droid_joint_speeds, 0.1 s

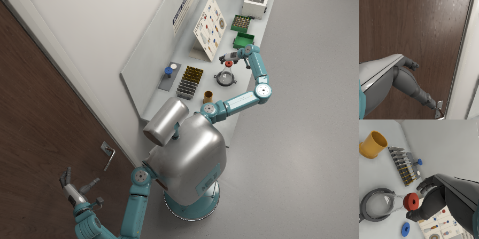R joints 94 121 -77 86 127 -67 -84, 300 -671 995, 26 -27 -93, 79 61 4, 67, tips 15 6 124, 24 88 125, 6 88 125. L joints 108 129 -22 112 137 -80 50, 205 404 1328, 57 -60 -56, -82 -45 -34, 96, tips 15 12 123, 21 -106 124, 4 -106 125. Torso joints 224. Base. Camera -261 260 2262, 35 -29 -89, -70 -71 -5

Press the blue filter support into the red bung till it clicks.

[-0.52, -0.39, 0.89, -0.04, -0.41, -0.50, 0.54, 0.27, 0.000, 0.000, 0.000, 0.000, 0.000, 0.000, 0.000, 0.000, 0.000, -0.01, -0.01, -0.01, 0.01, -0.01, 0.01, 0.00, 0.00, 0.000, 0.000, 0.000, 0.000, 0.000, 0.000, 0.000, 0.000, 0.000, 0.000, 0.000, 0.000, 0.00]
